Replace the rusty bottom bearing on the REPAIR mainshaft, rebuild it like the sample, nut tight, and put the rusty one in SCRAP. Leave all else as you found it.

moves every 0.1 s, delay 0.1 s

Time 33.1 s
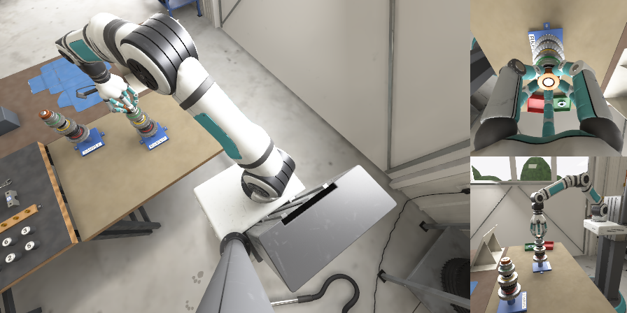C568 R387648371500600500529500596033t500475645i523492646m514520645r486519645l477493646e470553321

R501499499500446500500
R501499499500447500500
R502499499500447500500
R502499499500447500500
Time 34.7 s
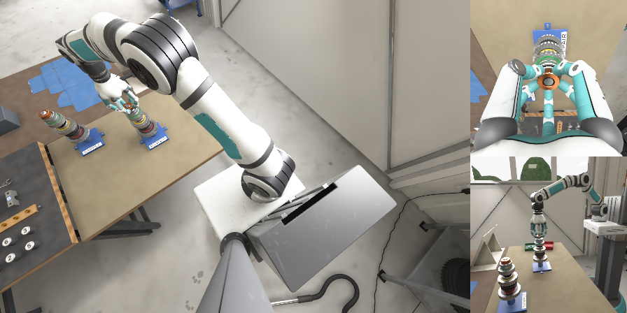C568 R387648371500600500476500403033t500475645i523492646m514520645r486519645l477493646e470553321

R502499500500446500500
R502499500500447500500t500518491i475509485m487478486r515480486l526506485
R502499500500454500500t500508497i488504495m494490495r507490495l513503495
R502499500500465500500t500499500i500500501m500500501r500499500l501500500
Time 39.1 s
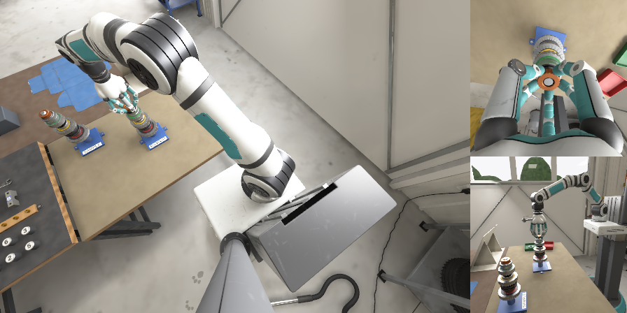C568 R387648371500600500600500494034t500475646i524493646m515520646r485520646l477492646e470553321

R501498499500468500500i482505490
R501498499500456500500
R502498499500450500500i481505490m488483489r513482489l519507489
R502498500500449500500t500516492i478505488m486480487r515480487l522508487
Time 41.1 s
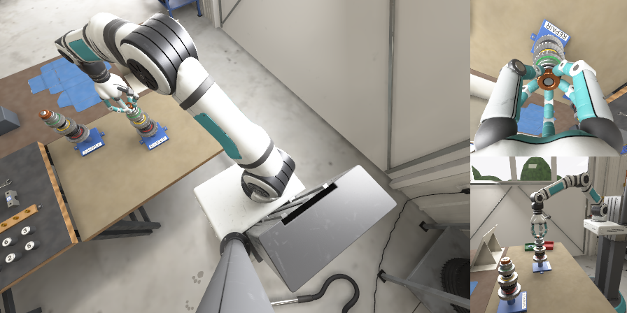C568 R387648371500600500403500476033t500475646i523493645m514519646r486520646l477493646e470553321

Rt500516492i478505488m485481487r514480487l521508488
Rt500513493i482504490m487484489r512483489l518507490
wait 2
R502499499r512483490
R502500499
hold
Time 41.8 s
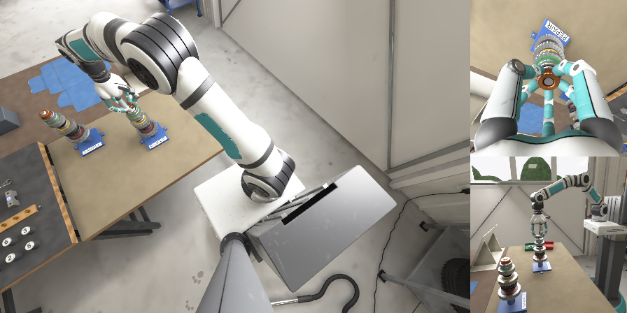C568 R387648371500600500404500473034t500475646i524492645m515519646r486520646l477492646e470553321

hold
R501497500
R501496500
R502494500
R502494499
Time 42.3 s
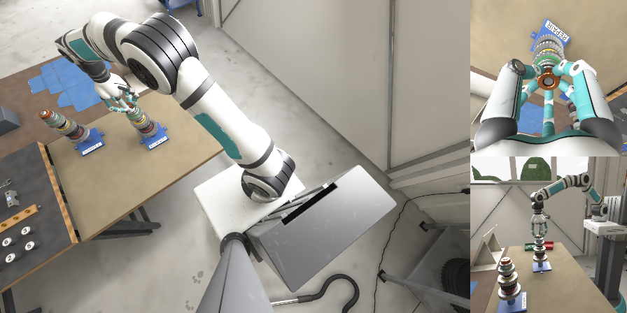C568 R387648371500600500404500473034t500475646i524492645m515519646r486520646l477492646e470553321

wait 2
R501498500t500516492i479505489m485482487r513480487l521508488
Rt500518491i476505487m484480485r515478485l524508486
R502497500t500520490i474506485m482477483r516476483l526509484
R502494500i474506484
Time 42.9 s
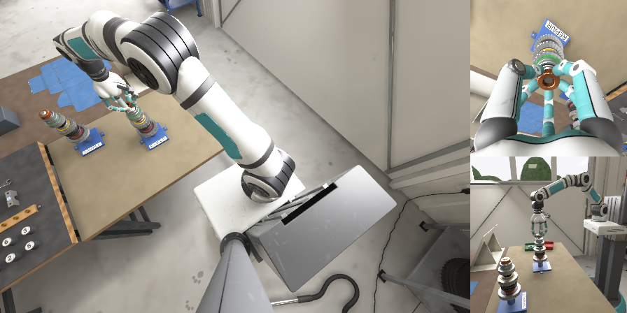C568 R387646371500600500404500473033t500475646i523492645m514519646r486520646l477492646e470553320

R502489499
R502482498
R504478496
R508483490500502500500
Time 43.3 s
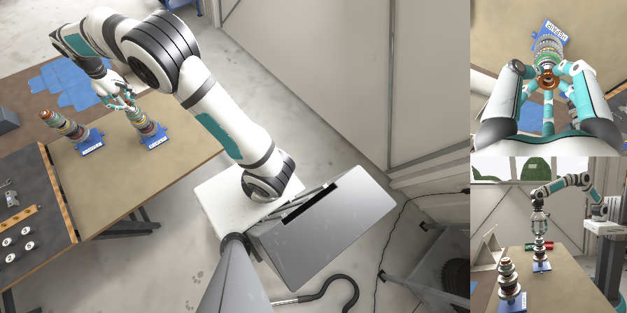C568 R387642371500600500404500473033t500475646i523492645m514519646r485520646l477492646e472551320

R513490484500504500500
R518495475500506500500
R524497467500508500500
R529499461500509500500
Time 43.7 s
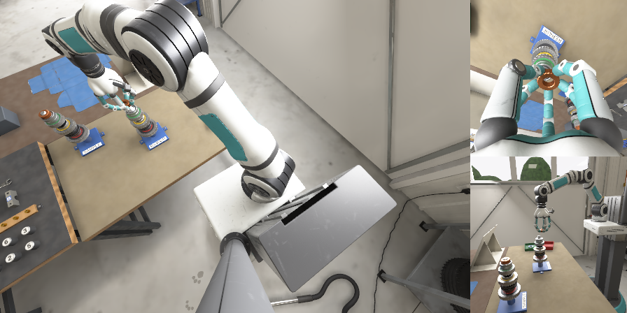C568 R392638364500600500402500478033t500475646i523492645m514519646r485520646l477492646e477545315

R531501458500510499500
R530507458499510499500
R527514462499509500500
R523523469500507500500
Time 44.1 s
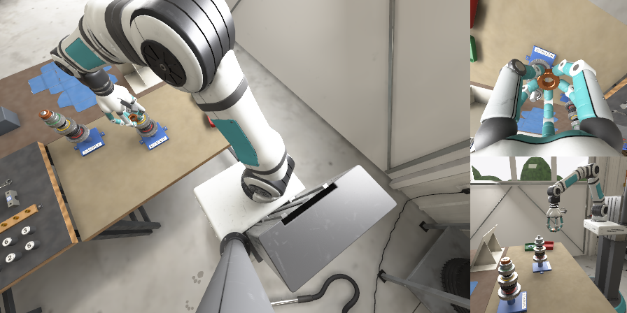C568 R403639347500600500400500492033t500475646i523492645m514519646r485520646l477492646e488536306

R519530475500506500500
R513539483499504500500
R509546489499503500500
R505551495
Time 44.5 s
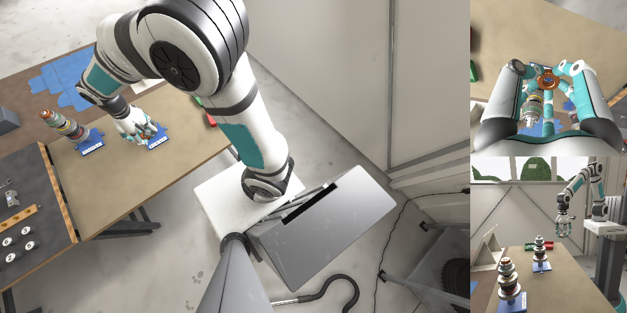C568 R411652336500600500400500501033t500475646i523492645m514519646r485520646l477492646e490534302

R503552498
R502553499
R502553500
R501552500
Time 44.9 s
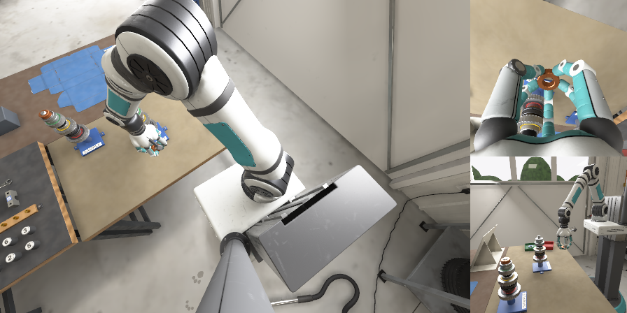C568 R412676334500600500400500503033t500475646i523492645m514519646r485520646l477492646e479541307

R501549500
R502542500
R502535500
R501525500
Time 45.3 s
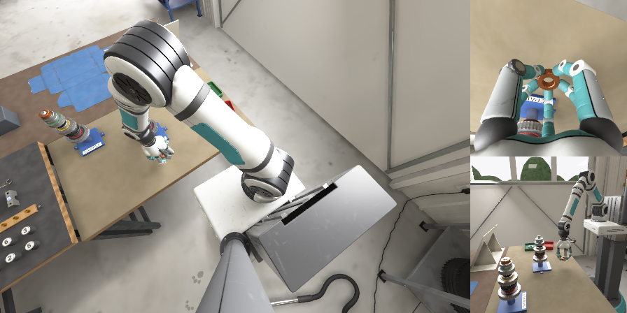C568 R413698334501600500400501503033t500475646i523492645m514519646r485520646l477492646e467552312

R501517500
R501511500
R502508499t500516492i480504490m486483488r513482489l520508489
R502504499t500505498i493501497m495494497r505494497l507503497
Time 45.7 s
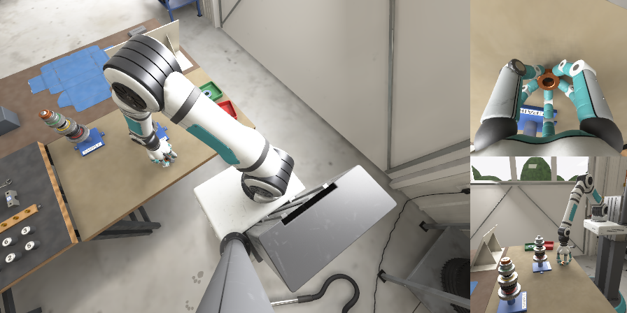C568 R413707335500600500400500503033t500475646i523492645m514519646r485520646l477492646e462557314

Rt500499500i501500500m500500501r499500500l499500500
R501499500m500501500
Rt500499500r499500500
Ri500500499m500501499r500500499l500500499
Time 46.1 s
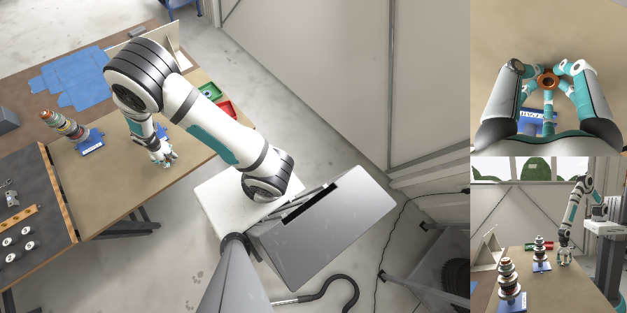C568 R413708334500600500400500503036t500473646i525492646m515520647r484521647l475491646e462558314

Rt500498499i502499499m502502499r499502499l498499499
Rt500493500i507497500m505507500r495507500l493498500
Rt500489500i510497501m506509500r494509500l490497500
Rt500493501i507498502m505507501r495507501l493498501
hold
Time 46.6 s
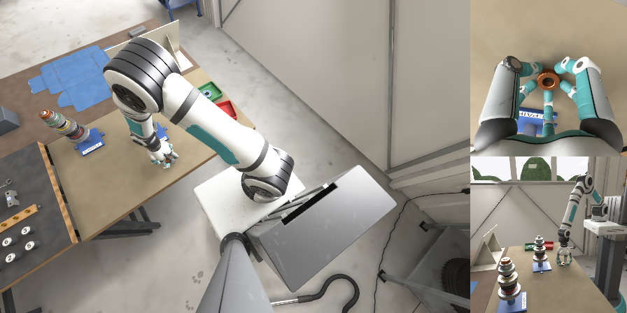C568 R413708334500600500400500503045t500469646i529490645m518524646r482524646l472490646e462558314

hold
Ri501500500r500501500
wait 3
R501493500
R501485500t500498500i502499500m501502500r499501500l498500500
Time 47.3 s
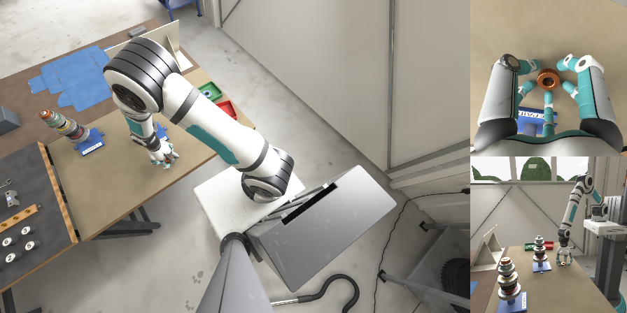C568 R413708334500600500400500503057t500464647i534489646m521529647r479530646l466488646e462558314

R501471500t500495500i505498500m503504500r497504500l495499500
R502459499t500492500i508497500m505507500r495507500l491498500
R501451499t500490500i510497500m506509500r494509500l489497500
R501448500t500491500i509497500m506508500r494508500l490497500
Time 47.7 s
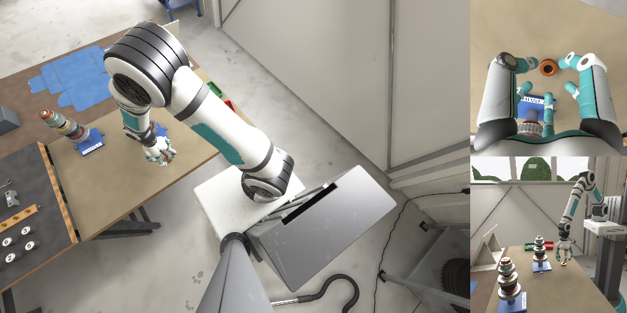C568 R413694334500600500400500503068t500458647i540487647m524534647r476534646l461487646e468551311

R501446500
R501446500
R501446500
R500446501i501500500
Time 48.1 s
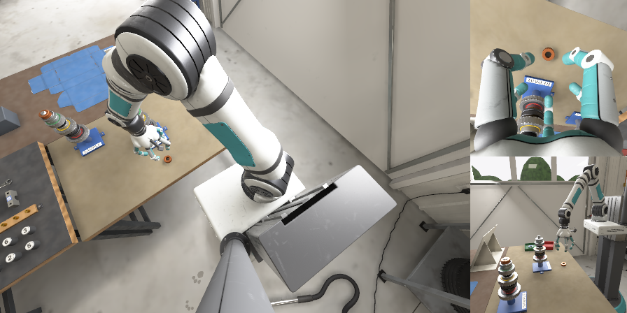C568 R412671334500600500400500503083t500451647i547485647m529540647r471540646l453485646e480540306

R497447505500502500500
R494449510500504500500
R488456519500508500500
R482464527500511500500
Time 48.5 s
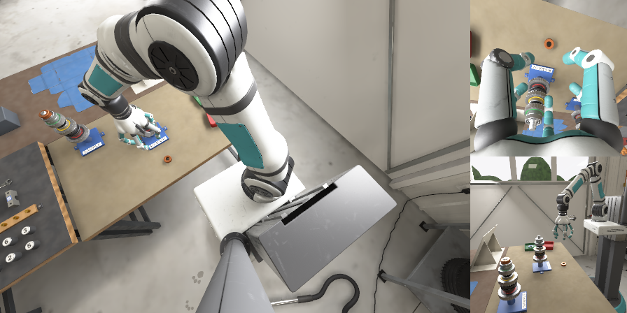C568 R410649338499600500400499507084t500450647i547485647m529540647r471540646l452485646e490534303

R476475535500514499500
R472484540500517500500
R471493543500518500500
R472497543501517500500
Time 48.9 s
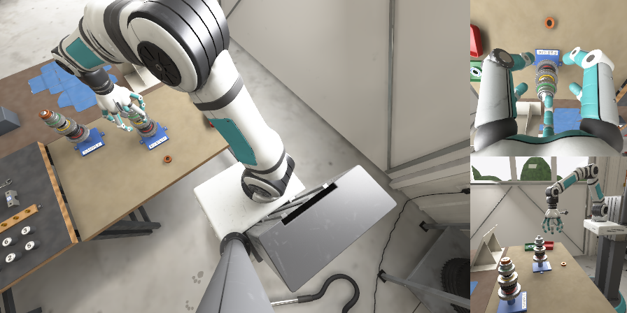C568 R399639353500600500404500530084t500450647i547485647m529540647r471540646l452485646e485538308

R475500538501515501500
R479502531501513501500
R486508522500509501500
R493517513500505501500
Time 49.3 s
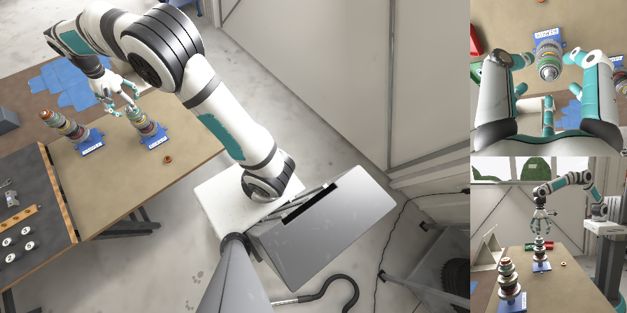C568 R388640369500600500413500549084t500450647i547485647m529540647r471540646l452485646e474548317

R498528505
R501535500501501500500
R501532499
R501524500
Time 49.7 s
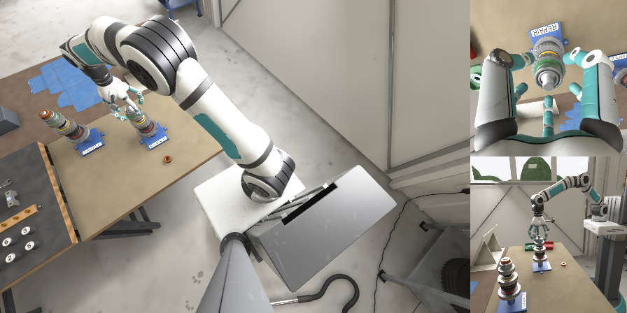C568 R387653371500600500415500552084t500450647i547485647m529540647r471540646l452485646e469554321

R502517500
R502512499
R501505499
hold
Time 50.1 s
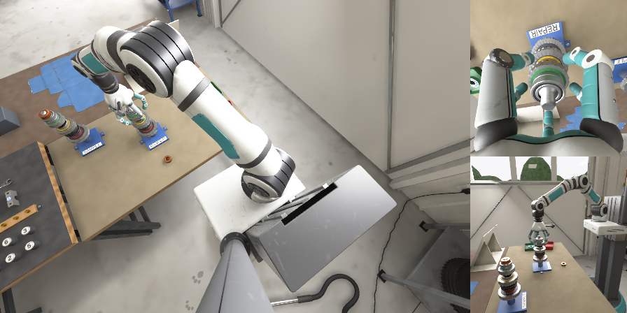C568 R387660371500600501415500552084t500450647i547485647m529540647r471540646l452485646e467557322

hold
Rt500504500i497501500m498497500r502497500l503501500
Rt500507500i493502500m496494500r504494500l507502500
Rt500510500i490503500m494492500r506492500l510503500
Rt500506500i490503500m494492500r506491500l510503500
Rt500506500i495502500m497496500r503496500l505501500
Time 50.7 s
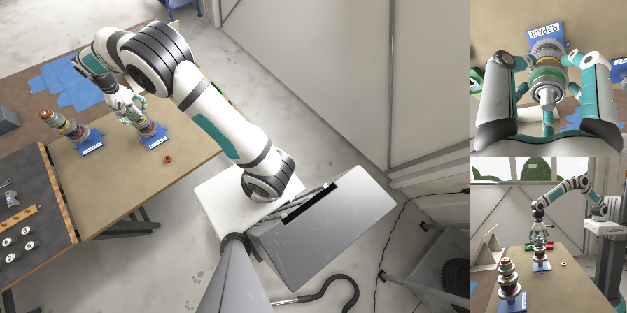C568 R387660371500600501415500552072t500457647i542486647m526536647r474536646l458486647e467557322

Rt500502500i499500500m499499500r500499500l501500500
Rt500518494i479507492m487482492r513482492l522507492
Rt500532484i460513477m475466477r525465477l541513477
Rt500541475i450516463m469457463r531457463l551516462
Rt500539477i453515466m471459466r530458465l549515465
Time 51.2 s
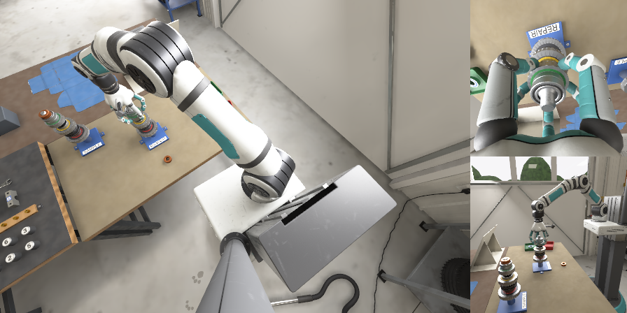C568 R387661371500600501415500552063t500461646i536489646m523531646r477533646l461488646e467557322

Rt500538478l549514466
Rt500538477i452515465m470459464r530457464l550514464
Rt500539477m469458464l551514464
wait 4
R501497500
hold
hold
R501493500m469459464r529456464l551513464
R501488500
R501483500
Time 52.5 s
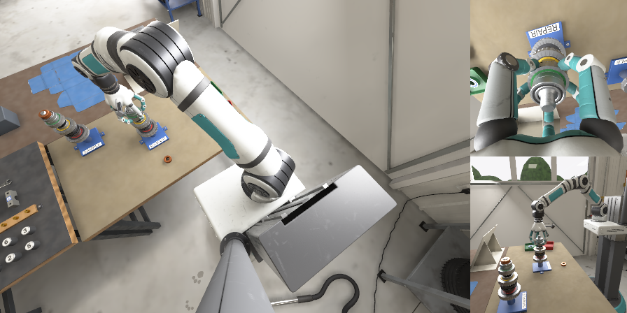C568 R387661371500600501415500552062t500462646i536489646m523531646r477533646l462489646e467557322

R501478500
R501477500
R501479500
R501477500
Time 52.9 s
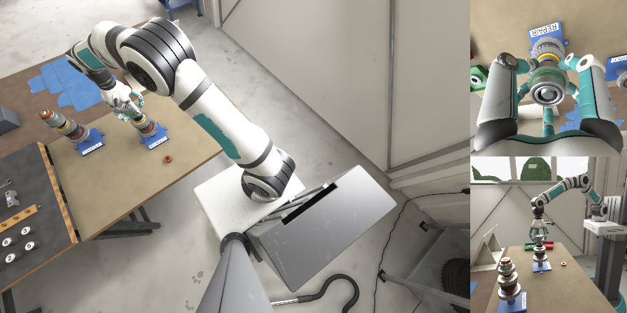C568 R387654371500600501415500552062t500462646i536489646m522532646r477532646l462488646e469555321

R501468500
R502464501
R504468502
R505477508
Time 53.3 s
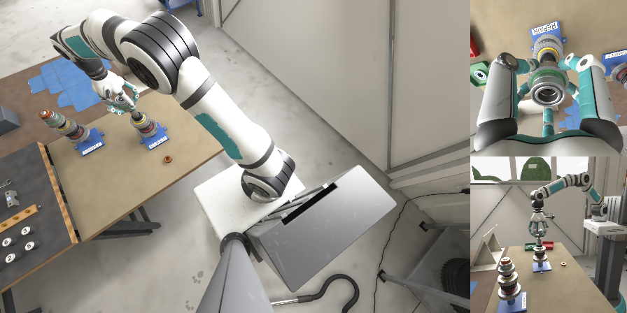C568 R387643371500600501415500552062t500462646i536489646m522532646r477532646l462488646e471552320

R507485515
R511492526
R514496535
R517497543
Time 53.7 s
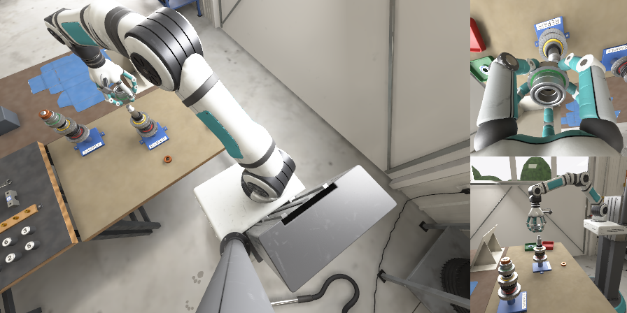C568 R389637376500600501415500552062t500462646i536489646m522532646r477532646l462488646e473552322

R518498548
R519503550
R519509549
R517517544
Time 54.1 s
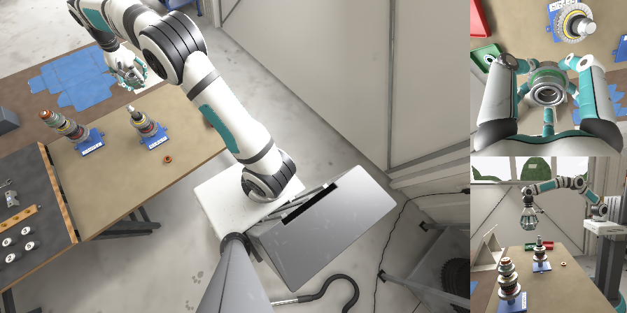C568 R396638398500600500415500552062t500462646i536489646m522532646r477532646l462488646e473559332

R515524538
R512534529
R510541522
R507547514
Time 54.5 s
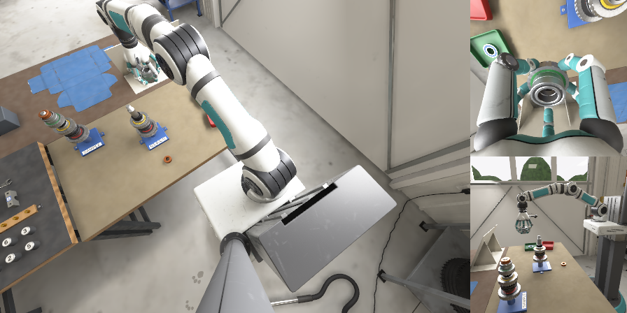C568 R402650415500600500415500552062t500462646i536489646m522532646r476532646l462488646e472570342

R504549508
R502551502
R502551500
R502551499i452513465r530456463
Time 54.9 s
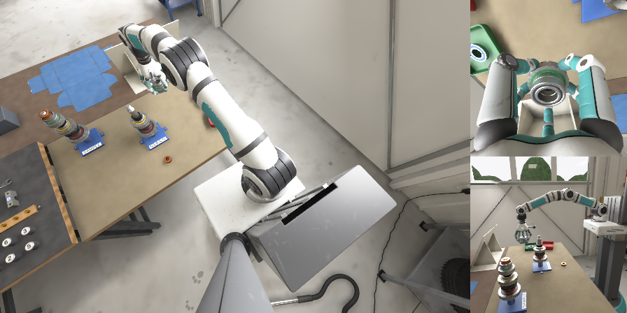C568 R404672419500600500415500552062t500462646i536489646m522532646r476532646l462488646e470580347

R501550499
R501545499
R502537499
R501526500
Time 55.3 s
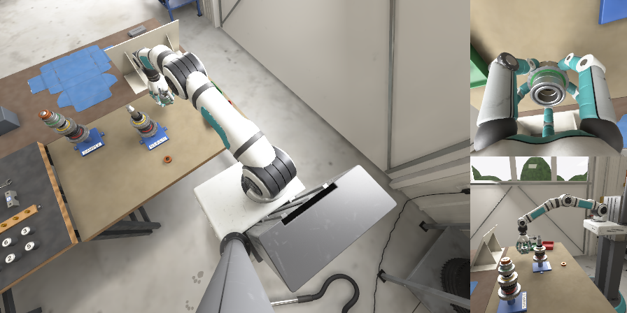C568 R404696419501600500415500552062t500462646i536489646m522531646r477532646l462488646e467592350

R501517500
R501510500
R502509499t500531485i461511477m475466476r525464476l542511476
R502504499t500511496i485504495m490487495r510486495l516505495
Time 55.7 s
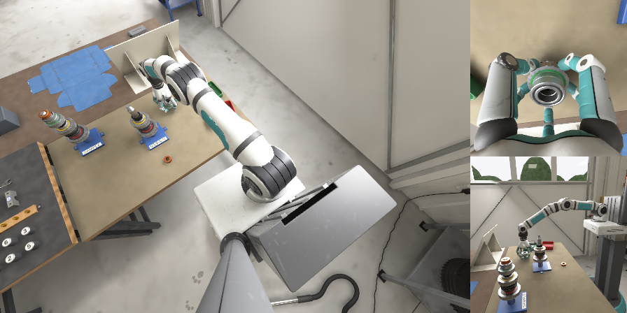C568 R404705419500600500415500552062t500462646i536489646m522531646r477532646l462488646e466599351

Rt500499500i500500501m500500501r500500501l500500501
Ri501500500m500501500
Rr500500499l500500499
Rt500500499i500500499m500500499r500500499
